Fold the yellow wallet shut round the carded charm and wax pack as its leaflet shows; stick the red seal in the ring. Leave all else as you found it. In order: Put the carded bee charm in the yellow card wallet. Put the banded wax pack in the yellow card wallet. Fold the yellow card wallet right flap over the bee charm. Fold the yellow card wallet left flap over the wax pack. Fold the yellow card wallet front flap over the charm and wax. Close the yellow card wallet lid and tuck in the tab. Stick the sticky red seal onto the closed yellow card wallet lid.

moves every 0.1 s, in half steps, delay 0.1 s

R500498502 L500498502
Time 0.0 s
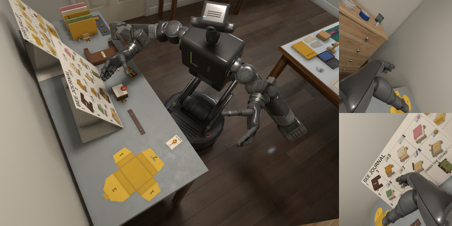C557 R460686417502514401404529502096t515488623i521606624m504606625r487607622l472604602e449709522 L575667346407516466463487592096t515512623i521394624m504394625r487393622l472396602e664711374

R501492504 L503492504
R503480504e504492499 L503480506e492494500
R503464506498500500500e510480500 L505464505498500500500e486488501
R505450505e515466503 L505450507e482476503
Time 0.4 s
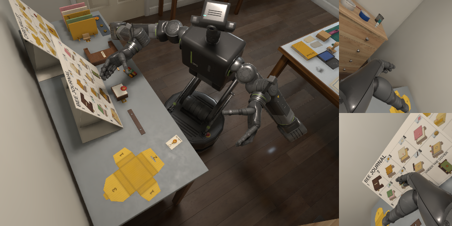C557 R460683417502514401404529502096t515488623i521606624m504606625r487607622l472604602e449709522 L575664347407516466464487592096t515512623i521394624m504394625r487393622l472396602e663710374

R503444506498500502500e515458503 L503444506e482466503
R501434504e514452499 L501436504e478458500
R500444502e513454502 L498444502500500502500e480464504
R500450500e513454504 L500450500e485468507
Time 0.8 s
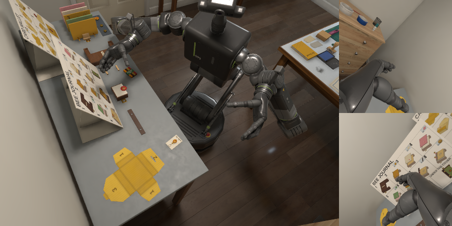C557 R461671418502513401404527501096t515488623i521606624m504606625r487607622l472604602e452701522 L576653347407515466464487592096t515512623i521394624m504394625r487393622l472396602e660703374

R500456500e513456506 L500454500e487470508
R500454502e513456506 L500454502e487468508
R500454502e513456506 L500454502e485466509
R500456502e511456506 L500456502e485468509
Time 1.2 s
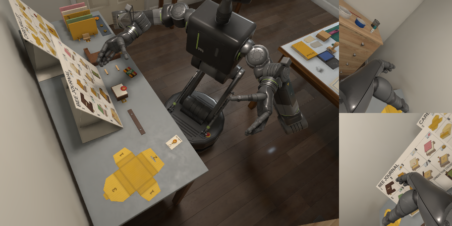C557 R461661418502513401404528501096t515488623i521606624m504606625r487607622l472604602e455690524 L575643347407515466464487592096t515512623i521394624m504394625r487393622l472396602e656695376

R500458502e511458504 L500458502e485470507
R500462500e511462504 L500460500e485472509
R500460500e511462502 L498458500500500498500e483470507
R498460500502500498500e511460502 L498458500e481472508
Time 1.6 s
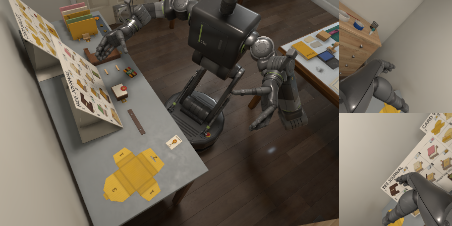C557 R461653417502513401404528501096t515488623i521606624m504606625r487607622l472604602e457682525 L575635347407515466464487592096t515512623i521394624m504394625r487393622l472396602e653689377

R500460500e511460502 L500458500e477474508
R500462500e511462504 L500464498e476480511
R500472500e512466508 L498472498e476486515
R498484500e509482504 L498484498502500500500e474498511
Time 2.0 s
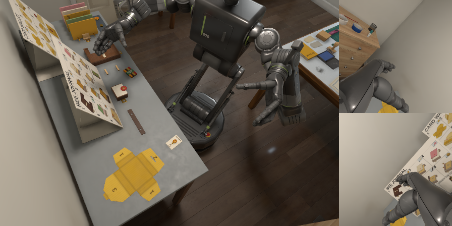C557 R461647417503513401404529501096t515488623i521606624m504606625r487607622l472604602e459676525 L575628347407516466464487592096t515512623i521394624m504394625r487393622l472396602e650686379

R498496500 L498494500e476506504
hold
hold
hold
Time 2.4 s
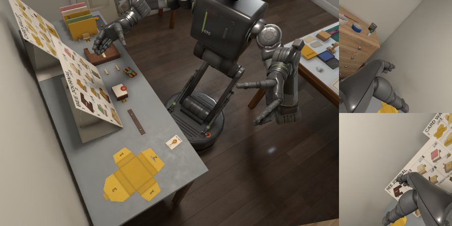C557 R460646417503514401404529501096t515488623i521606624m504606625r487607622l472604602e460674526 L574627346407516466464486592096t515512623i521394624m504394625r487393622l472396602e646686380

hold
hold
B501505497
B503514492
B505524486
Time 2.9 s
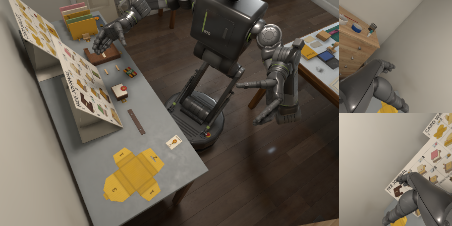C557 R460646417502513401404529502096t515488623i521606624m504606625r487607622l472604602e460674526 L574627346407516466464487592096t515512623i521394624m504394625r487393622l472396602e646686379

B506534481
B508543475
B510550471
B512555468
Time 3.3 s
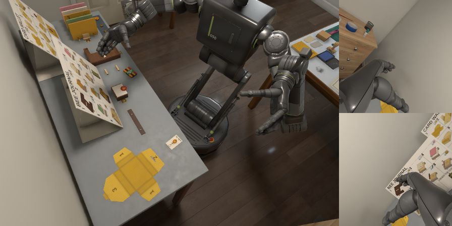C557 R467646413496513401404528508096t515488623i521606624m504606625r487607622l472604602e476674520 L576627334405516472470486595096t515512623i521394624m504394625r487393622l472396602e650686360

B513559466
B514562464
B514564463
B514564462
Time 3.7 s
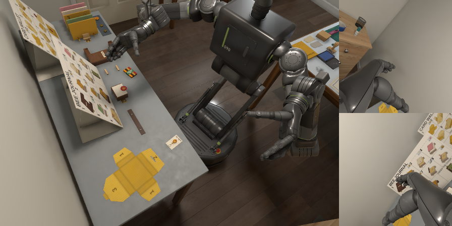C557 R476646405485513402406529518096t515488623i521606624m504606625r487607622l472604602e497674510 L576627315403516483480487597096t515512623i521394624m504394625r487393622l472396602e652686332

B513561464
B512557467
B511552470
B509546473
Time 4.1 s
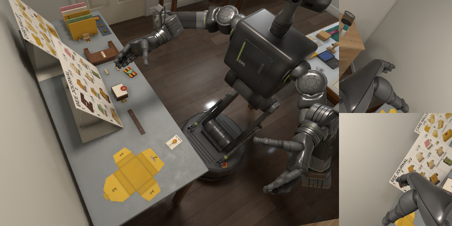C557 R484646395475514404408528528096t515488623i521606624m504606625r487607622l472604602e516674499 L574627296401516493491486599096t515512623i521394624m504394625r487393622l472396602e651686306

B507538478
B505529483
B504519489
B502509495
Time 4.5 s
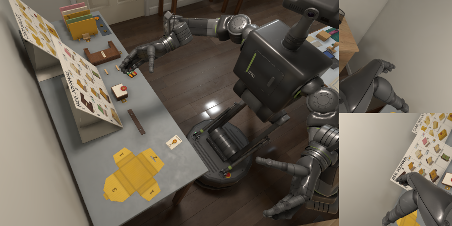C557 R488646390469514406410528533096t515488623i521606624m504606625r487607622l472604602e524674494 L572627285401516499497486599096t515512623i521394624m504394625r487393622l472396602e650686294

hold
hold
hold
hold
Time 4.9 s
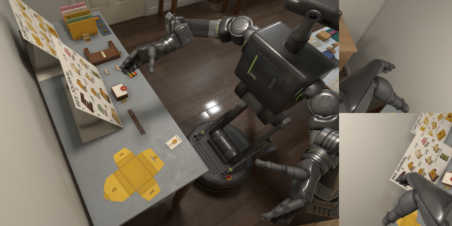C557 R488646390468513406411529534096t515488623i521606624m504606625r487607622l472604602e526674493 L571627285401516500498487599096t515512623i521394624m504394625r487393622l472396602e650686292

hold
hold
hold
hold
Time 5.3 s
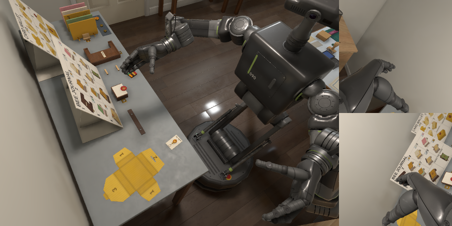C557 R489646390468513406410528534096t515488623i521606624m504606625r487607622l472604602e525674492 L572627284401516500498486599096t515512623i521394624m504394625r487393622l472396602e650686292

hold
R502500500
R504502497499498496500
R507508495499494492500
R509512492496490491500
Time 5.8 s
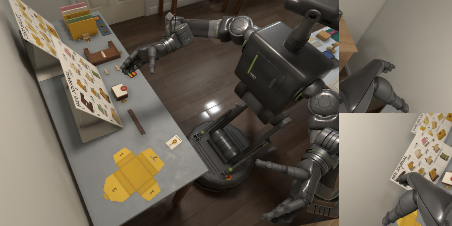C557 R489646389469514406411529534096t515488623i521606624m504606625r487607622l472604602e525674492 L572627284401516500497486599096t515512623i521394624m504394625r487393622l472396602e650686292

R510516490495488487500
R514518487493486483500
R518520487492486479500
R523522483489482476500
